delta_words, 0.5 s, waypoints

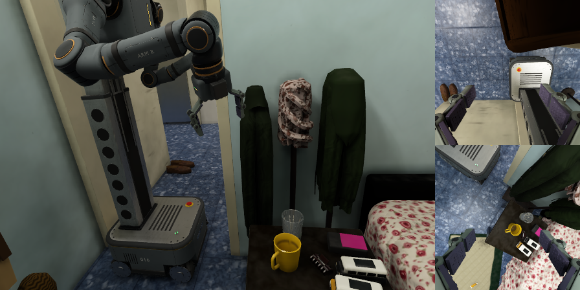R -8 176 584, 9 94 33, 91 -21 35, 106. L -52 215 1220, 0 100 0, -17 0 -99, 106. Camera 1060, -4 37 93, 100 10 0

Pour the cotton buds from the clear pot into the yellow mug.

R right 66 up 24 away 15 tipaway 12 cw 34 tipleft 3 L right 0 tipaway 0
